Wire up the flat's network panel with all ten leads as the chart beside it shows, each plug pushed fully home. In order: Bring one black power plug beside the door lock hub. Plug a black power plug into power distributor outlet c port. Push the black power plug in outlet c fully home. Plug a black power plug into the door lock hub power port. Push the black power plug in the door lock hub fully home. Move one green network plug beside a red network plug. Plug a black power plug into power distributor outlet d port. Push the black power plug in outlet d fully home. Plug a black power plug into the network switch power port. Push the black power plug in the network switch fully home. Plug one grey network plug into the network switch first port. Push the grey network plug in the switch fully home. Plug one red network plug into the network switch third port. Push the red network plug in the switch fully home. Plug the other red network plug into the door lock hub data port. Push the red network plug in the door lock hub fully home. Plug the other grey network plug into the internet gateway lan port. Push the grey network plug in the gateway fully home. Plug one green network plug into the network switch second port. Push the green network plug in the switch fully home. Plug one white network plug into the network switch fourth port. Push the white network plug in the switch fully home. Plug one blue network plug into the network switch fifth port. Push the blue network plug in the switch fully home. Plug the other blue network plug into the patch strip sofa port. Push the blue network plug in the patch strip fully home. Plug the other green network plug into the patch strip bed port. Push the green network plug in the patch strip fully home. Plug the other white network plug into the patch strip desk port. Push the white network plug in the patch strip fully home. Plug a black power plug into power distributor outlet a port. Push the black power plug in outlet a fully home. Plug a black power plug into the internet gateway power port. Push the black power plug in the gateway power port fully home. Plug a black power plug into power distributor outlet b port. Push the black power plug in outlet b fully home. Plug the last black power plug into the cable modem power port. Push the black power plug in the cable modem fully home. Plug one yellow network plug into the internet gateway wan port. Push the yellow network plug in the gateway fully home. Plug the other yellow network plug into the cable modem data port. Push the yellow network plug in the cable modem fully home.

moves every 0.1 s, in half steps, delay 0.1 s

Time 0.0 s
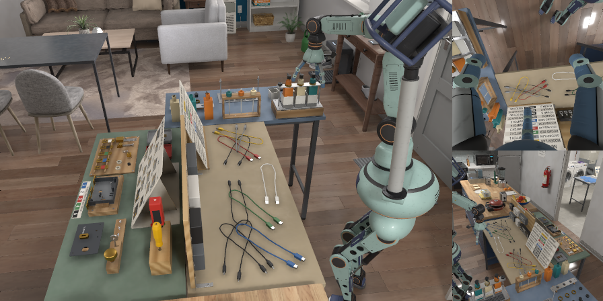C535 R596685664500600500449500414142t500418647i571541647m429541647e655615601

hold
B501501504
B504502513
B507505525
B510507538
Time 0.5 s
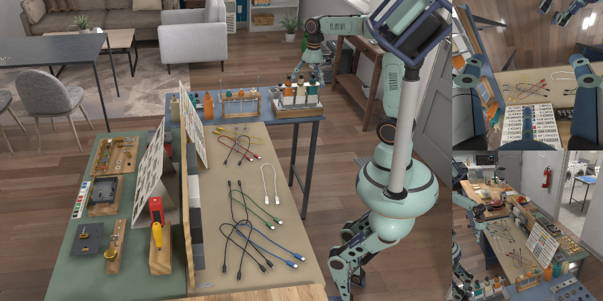C535 R593685662500600500451500413142t500418647i571541647m429541647e654615601

B513509549
B516511559
B518513565
B519514570
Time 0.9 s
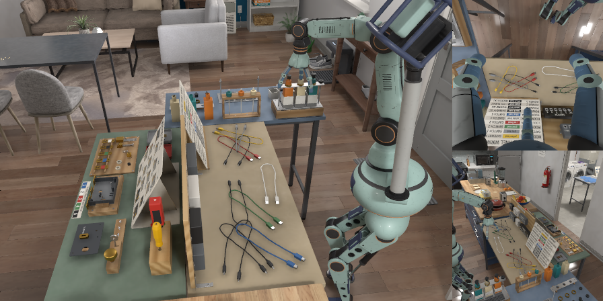C535 R575685649500600500466500406142t500418647i571541647m429541647e646615598

B519515575
B519515575
B519515573
B518514569
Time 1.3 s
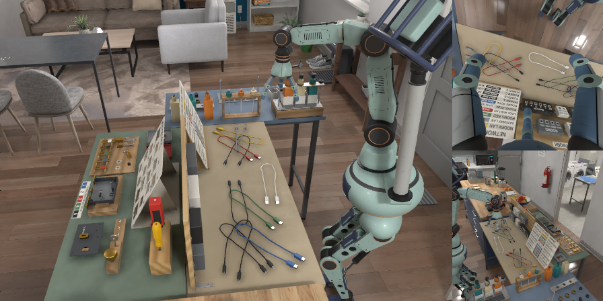C535 R553685624500600500488500401142t500418647i571541647m429541647e634615591

B517512564
B515510555
B512509546
B509507534
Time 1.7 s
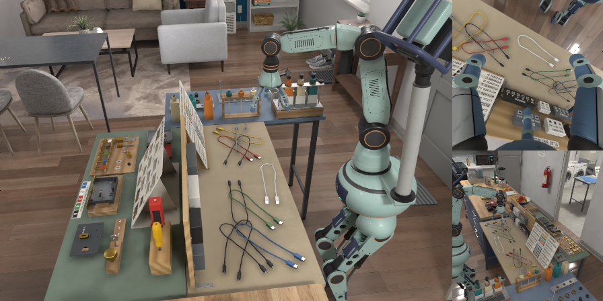C535 R539685600501600500508500400142t500418647i571541647m429541647e624615582

B506504522
B503501510
hold
hold
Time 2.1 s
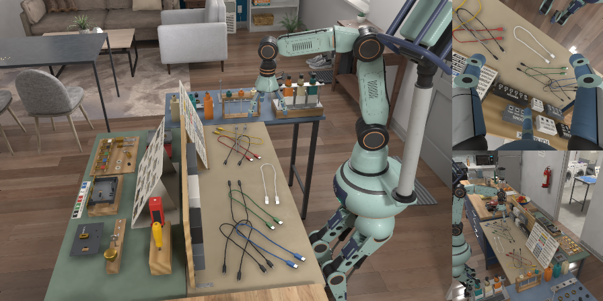C535 R537685594500600500512500401142t500418647i571541647m429541647e622615580

hold
hold
hold
hold
hold
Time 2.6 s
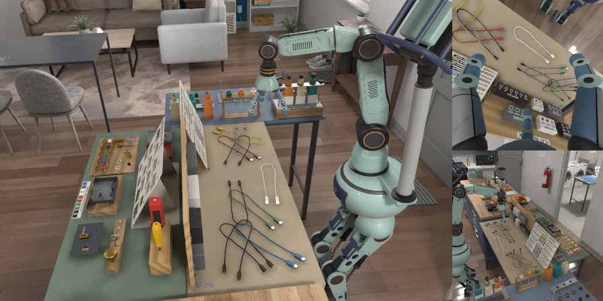C535 R537685594500600500512500401142t500418647i571541647m429541647e622615580

R496502485500496500500t500511500i491495500m509495500
R489508470500490500500t500512500i490494500m510494500
R482520450504480501500t500511500i491495500m509495500
R479534433508468503500t500507499i491495499m509495499
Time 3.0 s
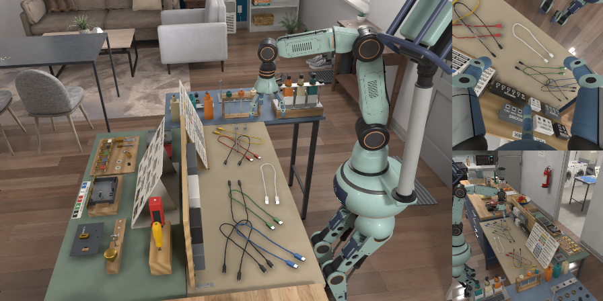C535 R535686590500600500517500401127t500429647i562536647m438536647e621615580

R475546419514458511500t500506500i491495500m509495500
R474550414518450515500t500505500i491495500m509495500
R474552412519444519500t500506500i490494500m510494500
R476552417517444521500t500507500i490494500m510494500
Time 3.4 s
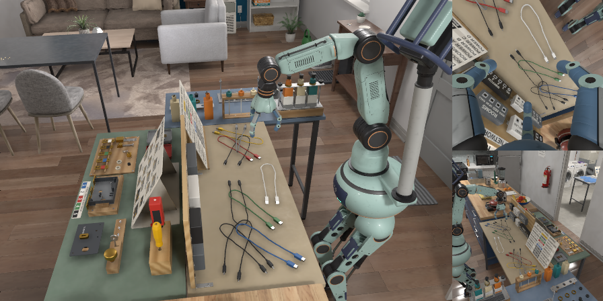C535 R529698570488599512553517417104t500437647i550529647m450529647e619615576

R477548423515444521500t500508500i490494500m510494500
R478548425515444521500t500508500i490494500m510494500
R478548427512444522500t500508500i490494500m510494500
R478546427510442522500t500508500i489494500m511494500
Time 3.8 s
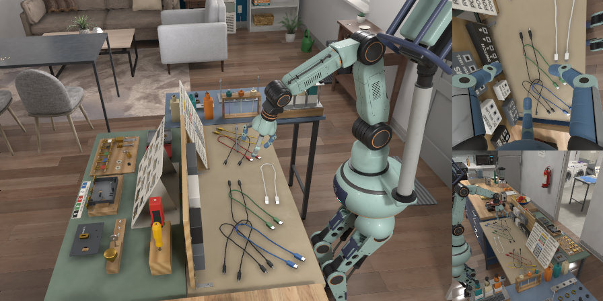C535 R524708555470594515576533444082t500446647i540523647m460523647e619616574

R480546430510442522500t500508500i489494500m511494500
R478548429508442522500t500511500i489494500m511494500
R476550427506440521500t500512500i489494500m511494500
R476550427505440519500t500512500i489494500m511494500
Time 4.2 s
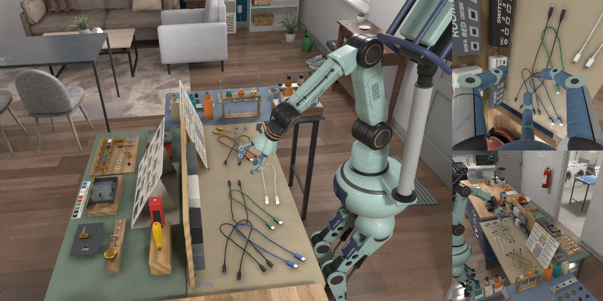C535 R518718539451587504586549484055t500457647i527516647m473516647e616617570

R474550425503440519500t500512500i490494500m510494500
R472552424499440518500t500513500i495497500m505497500
R473556420495440517500t500513500i496497500m504497500
R471556420493440515500t500507500i498499499m502499499
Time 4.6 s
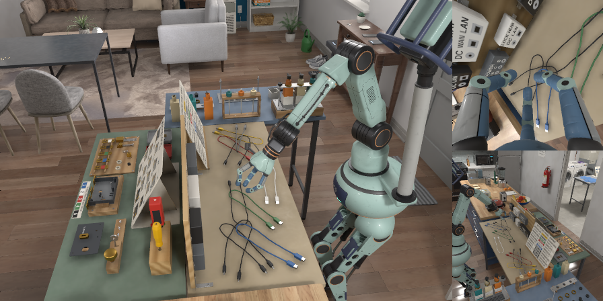C535 R512731519443579478575561527027t500475647i517510647m483510647e604623563

R467556419491440515500t500510495i484491492m516491492
R464560415489440514500t500505500i499499500m501499500
R464564413487442514500t500510496i489494494m511494494
R461568410485440514500t500516493i483490488m517490488
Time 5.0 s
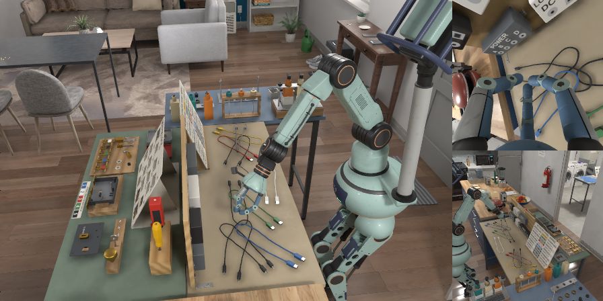C535 R506742501450573453554569549011t500483645i510506644m490506644e592630559

R464570417483446513500t500498501i505503502m495503502
R468568428486456512500t500493504
R475562445488470508500i509507505m491507505
R482552462493482505500
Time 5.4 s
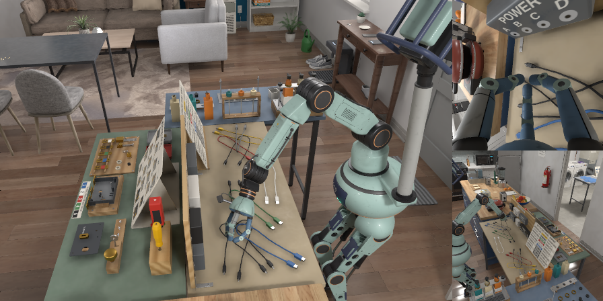C535 R500758481468563429526578558016t500483646i513507646m487507646e572653550

R486538477496492501500
R490528486
R495516495
R498506500
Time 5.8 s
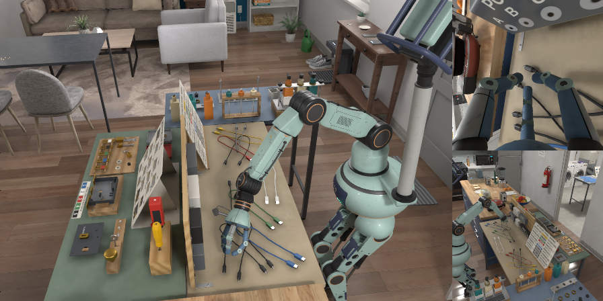C535 R498765478471562427524579557019t500482646i515509646m485509646e568660548

hold
R500500500500498500500
R500500500
hold
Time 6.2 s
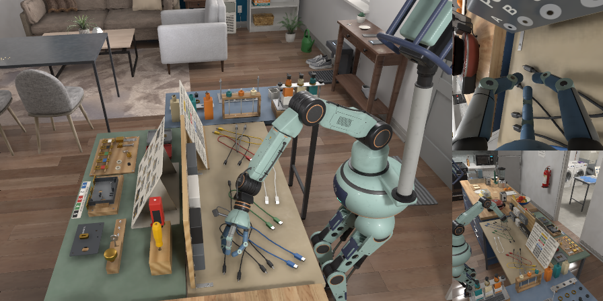C535 R498765478471562427523579557019t500482646i515509646m485509646e568661548

R498498500t500496500i504502500m496502500
R494498489
R488500478
R485508469500502500500
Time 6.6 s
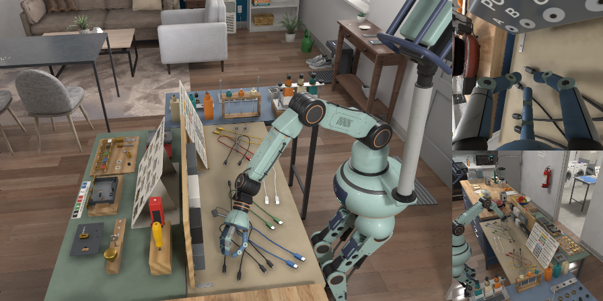C535 R497765476471562427523579557026t500479646i518510646m482510646e568661548

R484514465
R485520471
R489524482
R494522489
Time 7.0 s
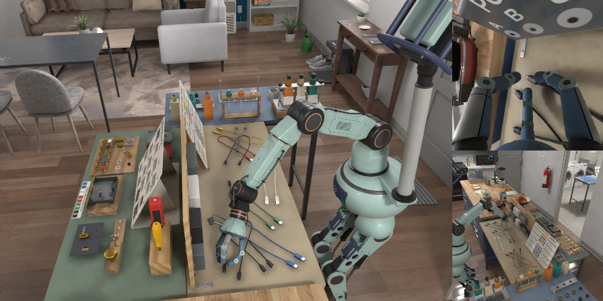C535 R493769469471562427523579557027t500479646i519511647m481511647e566668543

R497518493
R499516496
R500512498
hold
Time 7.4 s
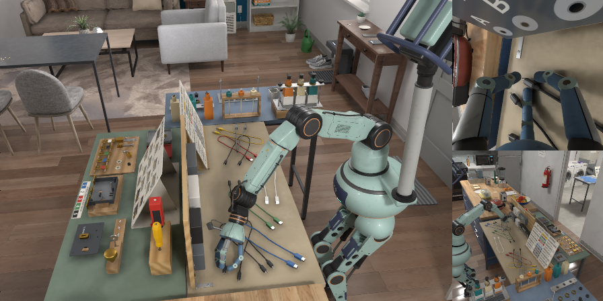C535 R493772468470562427523579557026t500479646i519510646m481510646e565671542

hold
Ri500502501m500502501
R500504500t500505500i496500501m504500501
hold
Rt500505500i495499500m505499500
Rt500505500i495499500m505499500
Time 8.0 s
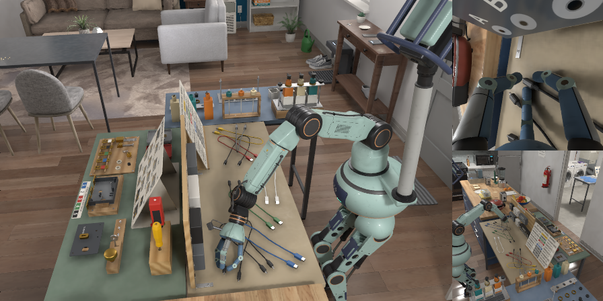C535 R493772468470562427523579557020t500482646i517508647m484508647e565671542

Rt500505500i495499500m505499500
Rt500505500i499501500m501501500
Rt500505500
Rt500505500
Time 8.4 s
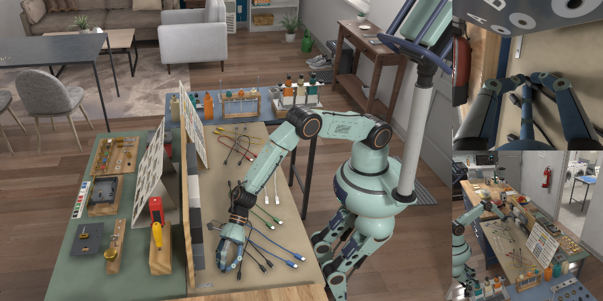C535 R493772468470562427523579557012t500488646i514506647m486506647e565671542

Rt500505500
Rt500505500
Rt500502498i495499498m505499498
Rt500507495i488494494m512494494
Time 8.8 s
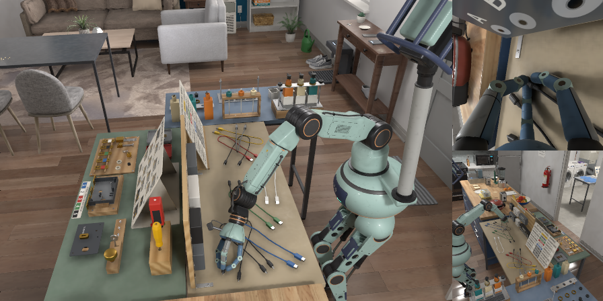C535 R493772468470562427523579557010t500493647i514507647m486507647e565671542

Rt500512492i482491489m518491489
Ri482491489m518491489
Ri483492490
Ri484493491
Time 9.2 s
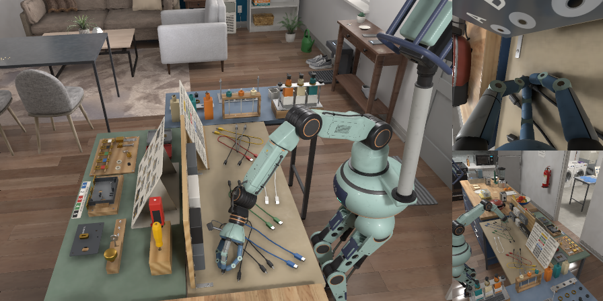C535 R493773468470562427523579557005t500495645i512505645m488505646e565671542

Rt500509495
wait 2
R502498500
R502496500
R502492498
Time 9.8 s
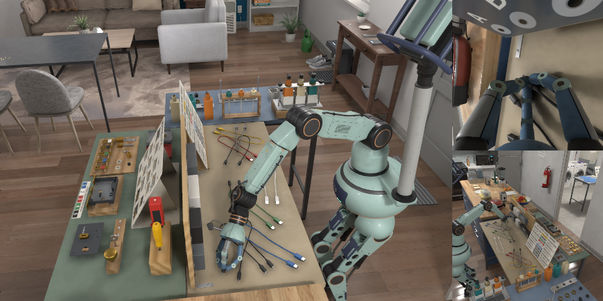C535 R493772468470562427523579557004t500495645i512505645m488505646e565671542

R500484498
R500476500
R500470500i483494491m518492489
R500466500500498502500
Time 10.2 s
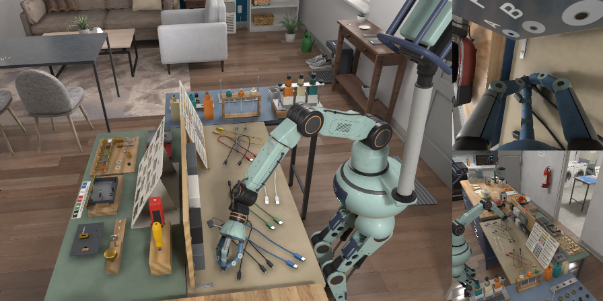C535 R493767468470562427523579557004t500496645i511505645m488505646e566668543

R502464500498500500500
R504462503492512488500
R505458505484526477500
R507464505479534468500
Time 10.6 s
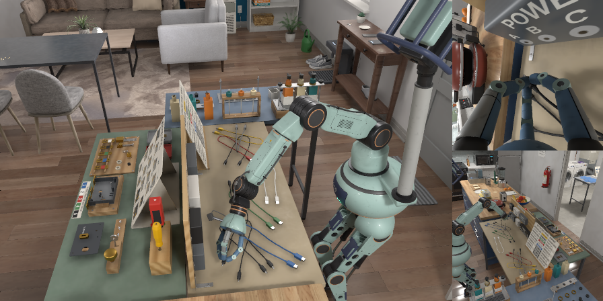C535 R494760468469560426531580552004t500496644i511505645m488505646e568663544

R507470505476538463500
R507472507476538461500
R509476508477538459500
R509478508475538459500t500507496i483495491m519492489
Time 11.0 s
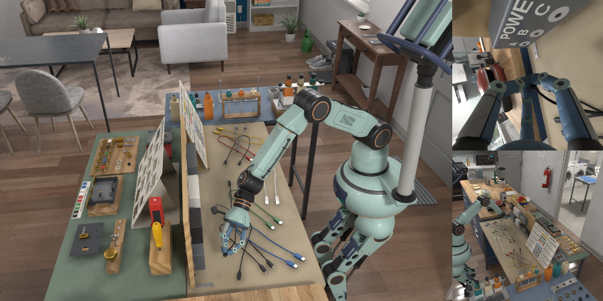C535 R495752470463556426568571520004t500496644i511505645m488505646e572655546

R510480510475538459500
R510480510475538459500
R510484510474538461500
R510484512474536461500
